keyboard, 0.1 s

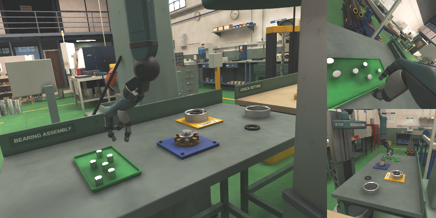R -161 236 666, 0 100 0, -94 0 35, 17, tips 15 24 125, 16 69 125, 6 43 74. Base. Camera 318, -2 23 97, 100 9 0

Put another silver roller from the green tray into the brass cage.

> a8 f6 s2 q1
